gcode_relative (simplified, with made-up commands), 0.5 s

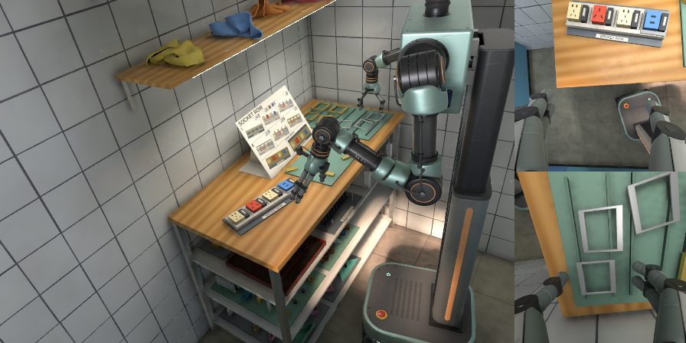R 320 -625 81, 1 1 -100, 95 -31 1, 91, tips 0 -55 145, 12 53 146, -12 54 147. L 385 247 217, 29 0 -96, -35 -93 -11, 126, tips 0 75 145, 12 -74 147, -12 -74 147. Base. Camera 39 1226 1011, 40 -73 -56, -91 -38 -15

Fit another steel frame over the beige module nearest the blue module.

T1 G91 G1 X-15.3 Y-28.7 Z-28.8 A-0.3 B-0.1 C1.3 S91.5
